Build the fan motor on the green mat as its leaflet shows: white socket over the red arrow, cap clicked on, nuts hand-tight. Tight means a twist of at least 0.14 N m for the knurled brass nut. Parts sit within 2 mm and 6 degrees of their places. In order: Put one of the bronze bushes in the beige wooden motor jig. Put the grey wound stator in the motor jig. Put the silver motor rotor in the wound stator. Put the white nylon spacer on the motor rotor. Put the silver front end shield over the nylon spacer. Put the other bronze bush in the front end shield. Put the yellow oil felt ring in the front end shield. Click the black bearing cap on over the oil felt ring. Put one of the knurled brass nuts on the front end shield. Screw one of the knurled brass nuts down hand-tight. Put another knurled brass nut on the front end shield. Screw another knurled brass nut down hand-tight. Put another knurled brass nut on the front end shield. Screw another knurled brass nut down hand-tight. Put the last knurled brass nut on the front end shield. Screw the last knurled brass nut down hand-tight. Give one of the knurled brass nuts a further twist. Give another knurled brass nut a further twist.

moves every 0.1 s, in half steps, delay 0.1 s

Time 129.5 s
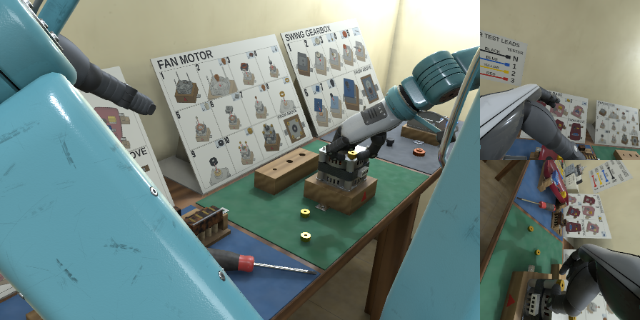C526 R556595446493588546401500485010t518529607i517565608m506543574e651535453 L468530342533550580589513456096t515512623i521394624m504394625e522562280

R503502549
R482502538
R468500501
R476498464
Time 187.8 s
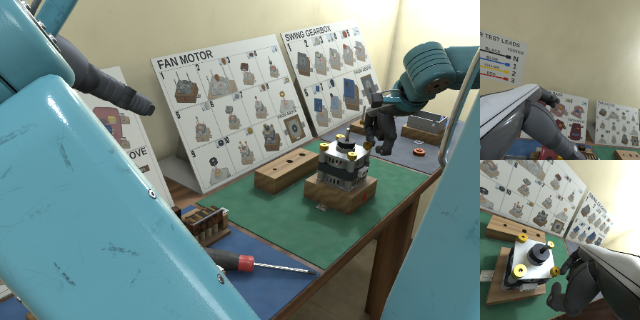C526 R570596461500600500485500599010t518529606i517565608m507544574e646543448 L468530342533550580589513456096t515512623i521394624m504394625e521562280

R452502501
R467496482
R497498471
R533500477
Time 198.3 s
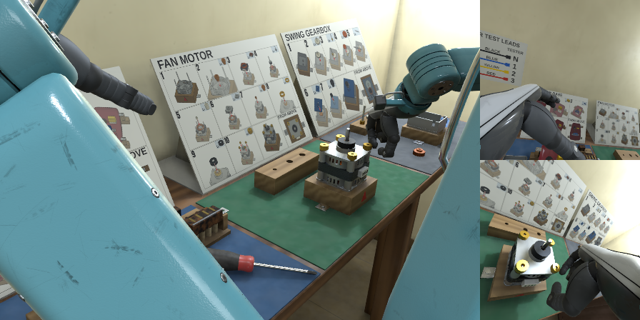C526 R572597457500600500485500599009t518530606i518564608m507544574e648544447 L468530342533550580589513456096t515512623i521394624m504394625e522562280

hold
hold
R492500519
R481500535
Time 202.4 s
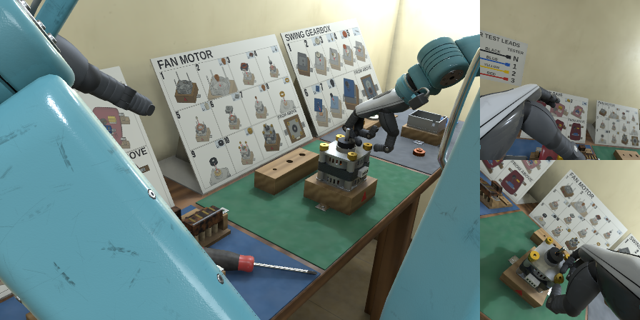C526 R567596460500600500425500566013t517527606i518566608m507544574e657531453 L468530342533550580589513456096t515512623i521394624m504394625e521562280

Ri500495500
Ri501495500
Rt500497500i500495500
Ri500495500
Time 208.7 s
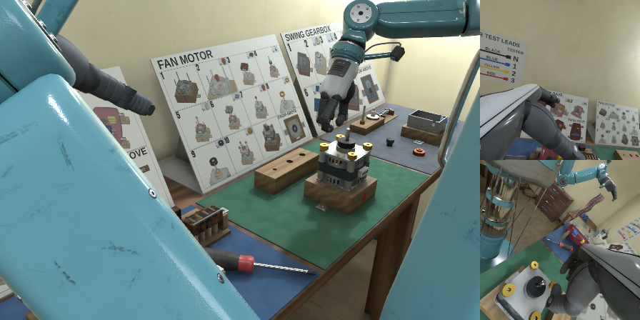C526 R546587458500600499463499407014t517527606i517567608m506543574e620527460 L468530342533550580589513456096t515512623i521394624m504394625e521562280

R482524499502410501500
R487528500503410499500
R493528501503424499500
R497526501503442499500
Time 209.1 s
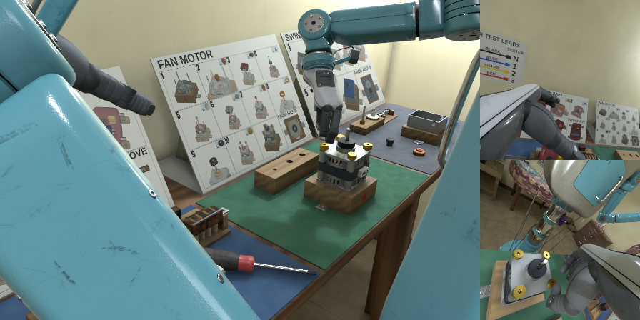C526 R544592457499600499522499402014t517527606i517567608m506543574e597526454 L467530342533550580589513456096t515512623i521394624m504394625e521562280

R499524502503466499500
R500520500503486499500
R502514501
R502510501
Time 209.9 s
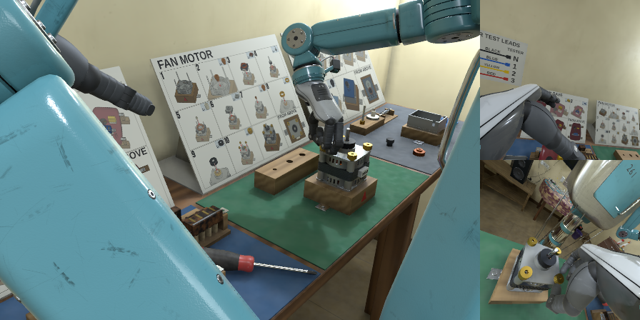C526 R544596458500600500532500405013t517527606i517567608m506543574e591527450 L468530342533550580589513456096t515512623i521394624m504394625e521562280

Rt500502500i500498500
Rt501505500i501495500
Ri501495500
Ri501495500
Rt500501500i501495500
Rt499496500i500495500
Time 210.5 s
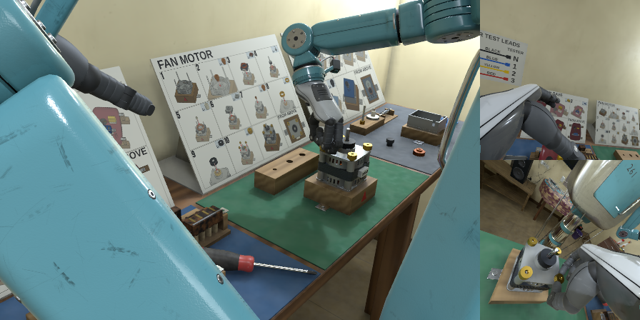C526 R544596458500600500532500405007t518531607i518562608m506543574e591527450 L468530342533550580589513456096t515512623i521394624m504394625e521562280

Rt500499499i500498499
Rt501508496i501492495m500500498
R499500502t502516493i503486491m500500497
Rt502517491i504484489m500500497
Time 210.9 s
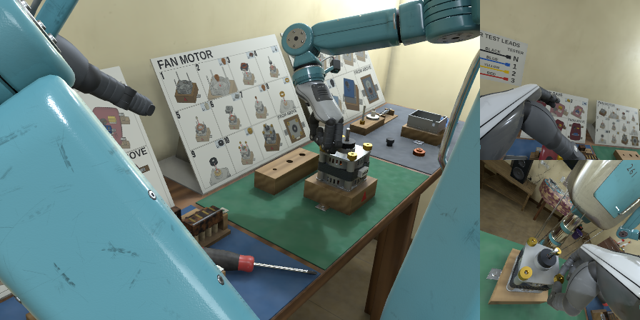C526 R544596458500600500532500405005t518532606i519560608m506543572e591527449 L468530342533550580589513456096t515512623i521394624m504394625e521562280

Rt502515493i503484490m500500497
Rt501515493m500500497
R499500502500502500500m500500497
R499500502500522500500t501512494i503486492m500500497e517498511
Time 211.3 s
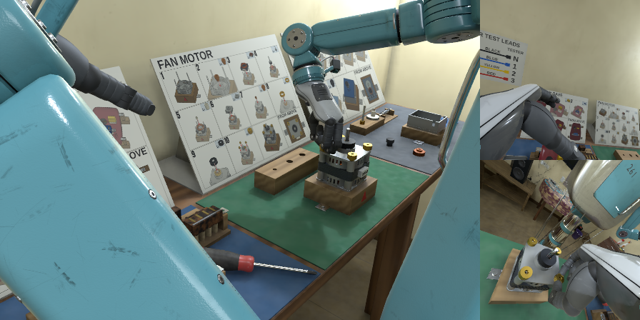C526 R544596458500600500531500405004t518533606i518560608m506543568e591527449 L468530342533550580589513456096t515512623i521394624m504394625e521562280

R499500502500548500500t501508496i502489494m500500497
R499500502500562500500t501510495i502487493m500500497
R499500502500566500500t503512494i502486492m500500497
R499500502499568502500t503513493i503485491m500501498
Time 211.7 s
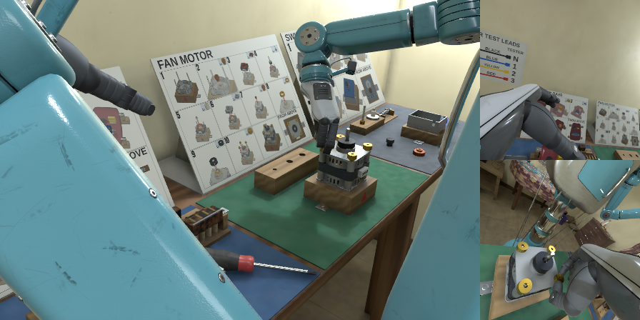C526 R544596458501600501492501400004t516533606i518560608m506543565e602529454 L468530342533550580589513456096t515512623i521394624m504394625e522562280

R499500502499568502500t504515492i503483490m500501498
R501500503500566500500t504517490i502482488m500501499e575506518
R501500503500564500500t505517490
R501500503499546502500
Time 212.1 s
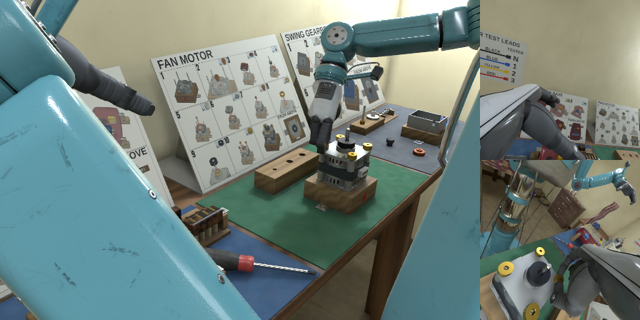C526 R544596458501600500447501415004t514533606i520559608m506545563e618531458 L468530342533550580589513456096t515512623i521394624m504394625e521562280

R499500502499520502500t506517490
hold
hold
R499500502500508500500
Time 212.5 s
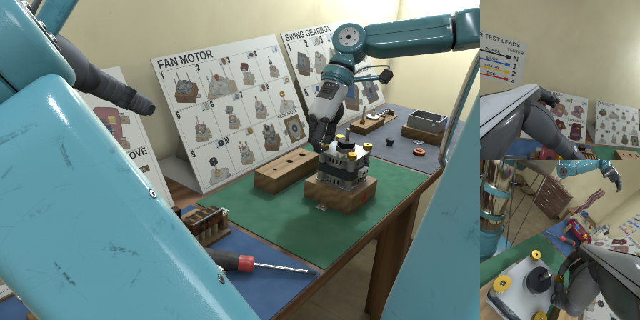C526 R544596458500600500439500420004t514533606i519559608m506545563e621531458 L468530342533550580589513456096t515512623i521394624m504394625e521562280

R499500502500514500500
R499500502500512500500
hold
hold
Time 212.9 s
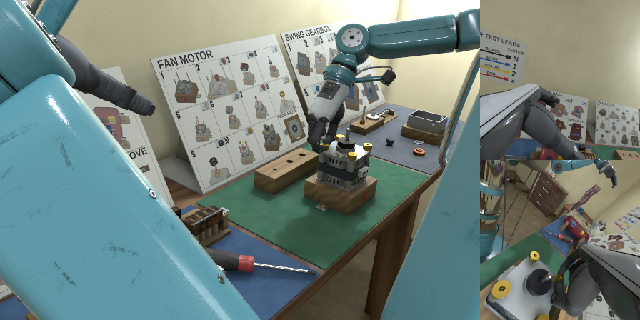C526 R544596458500600499434500425004t514533606i519559608m506545563e622531458 L468530342533550580589513456096t515512623i521394624m504394625e521562280

Rt506513494i502486492
Rt502505498i500495498
Rt500499500i501500500
Ri501501500
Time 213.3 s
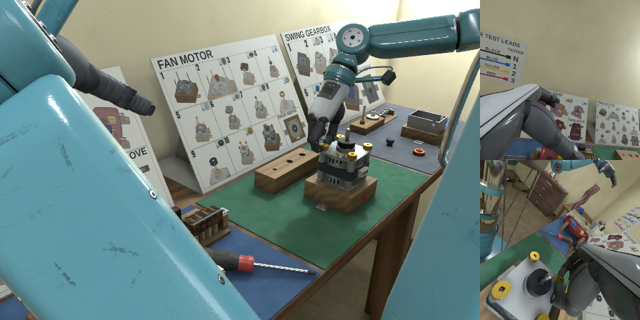C526 R544596458500600499434500425005t514532607i519560609m506545563e622531458 L468530342533550580589513456096t515512623i521394624m504394625e521562280

Rt500497501i501502500
Rt500497501i500503500
Rt500494501i500507499m500500502
Rt501496499i498506499m500499506
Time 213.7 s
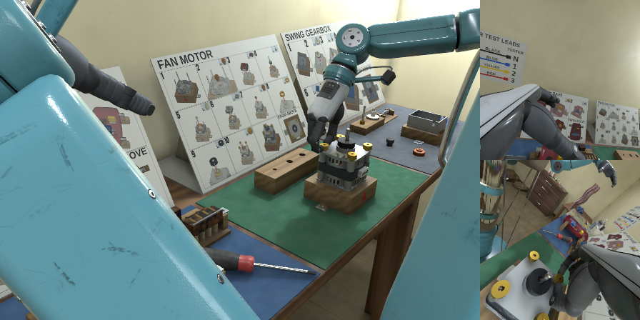C526 R544596458500600500434500425012t514528608i519565608m506544564e622531458 L468530342533550580589513456096t515512623i521394624m504394625e521562280

Rt502498499m500498507
Rm500499507
Rt502500500i499500500m500500505
Rm500501504
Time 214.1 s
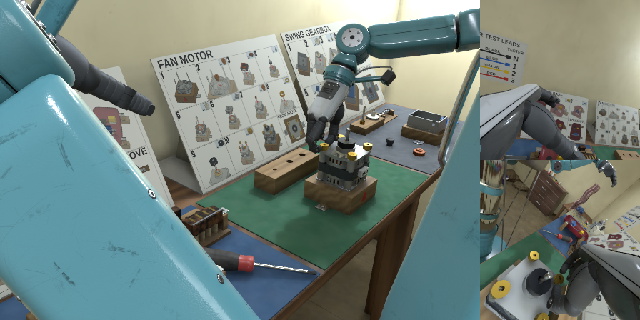C526 R544596458500600500434500425014t516527607i517568608m506543572e622531458 L468530342533550580589513456096t515512623i521394624m504394625e521562280

hold
hold
R500500500502462501500
R499502497502422501500
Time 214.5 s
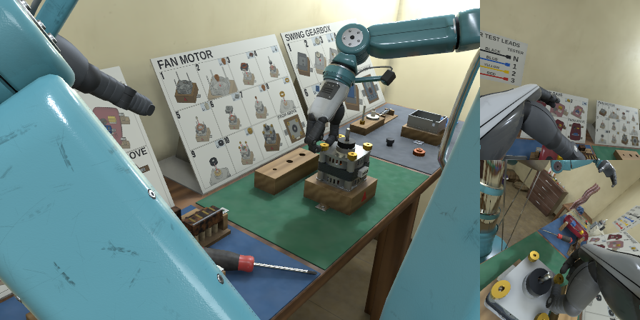C526 R544596458499600500449500414014t517526607i517568608m506544574e620531458 L468530342533550580589513456096t515512623i521394624m504394625e521562280

R497500496501406498500
R499500497501404498500
R501498498500404500500
R501498498501410498500
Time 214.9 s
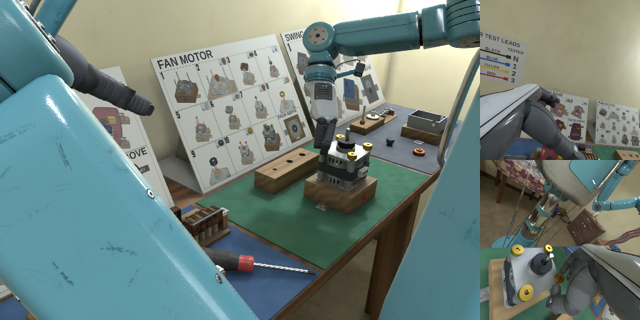C526 R544597458499600500507500400014t517526607i517568608m506544574e598528453 L468530342533550580589513456096t515512623i521394624m504394625e521562280

R501498498501444498500
R501498498499478497500
R502500501
hold
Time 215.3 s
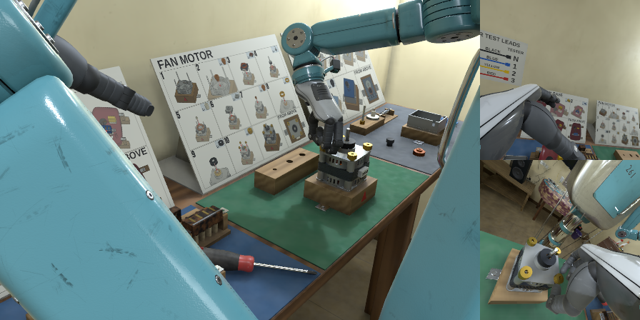C526 R544596458500600499532500405014t517526607i517568608m506544574e590527449 L468530342533550580589513456096t515512623i521394624m504394625e521562280

hold
Rt501503500i501497500
Rt501505500i501495500
Ri501495500
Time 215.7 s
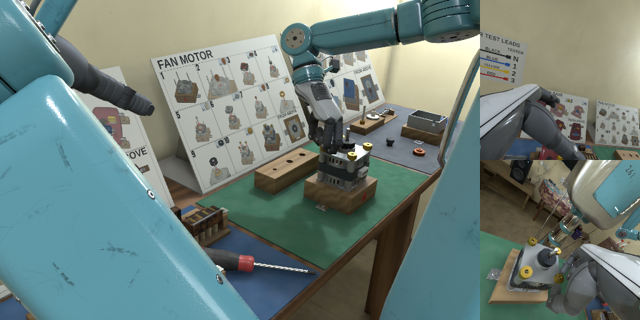C526 R544596458500600500532500405009t518530607i518564608m506544574e590526449 L468530342533550580589513456096t515512623i521394624m504394625e521562280

R500502500i500495500
Ri500495500
Rt500502500i501495500
Ri500500499
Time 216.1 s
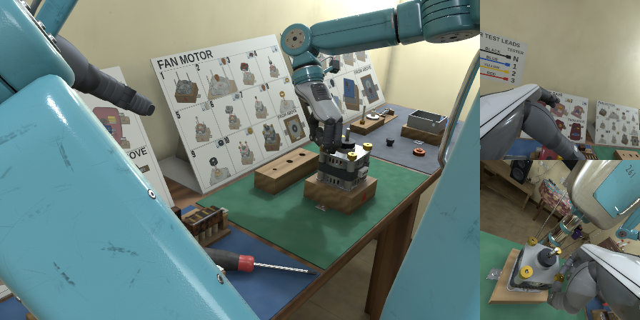C526 R544596458500600500532500405005t518532607i518561608m506544574e590527449 L468530342533550580589513456096t515512623i521394624m504394625e521562280

R500500500t500505497i501494496m500500499
Rt501512493i502487492m500500497
Rt502517490i504482489
Rt502516491i504483490m500500497
Rt502518490i504482490m500500497
R500500500502504501500m500500497
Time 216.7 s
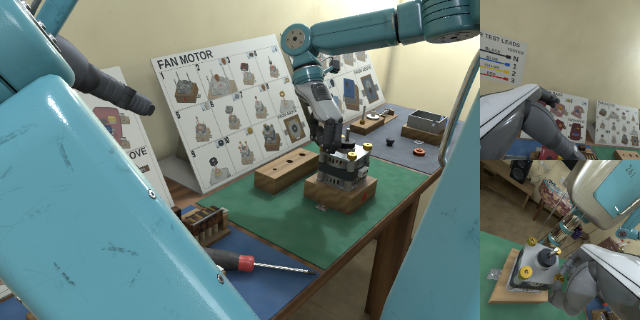C526 R544596458500600500531500405004t518533607i518559608m506544569e590527449 L468530342533550580589513456096t515512623i521394624m504394625e521562280

R500500500502520501500i504482489m500500497
R499500502500540500500m500500497e539502521
R499500502500550500500
R499500502500550500500m500500497
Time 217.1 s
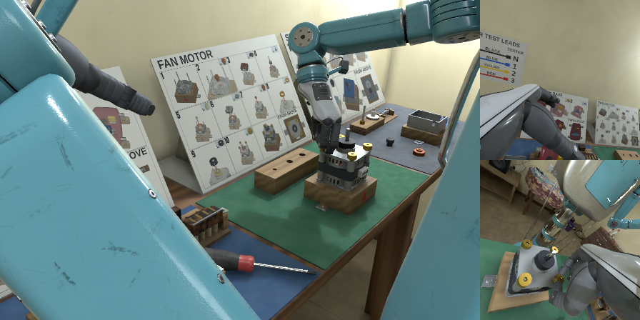C526 R544596458500600500508500400004t515533607i518559608m506544566e598527453 L468530342533550580589513456096t515512623i521394624m504394625e521562280

R499500502500532500500
hold
Rt506518489m500501498
hold
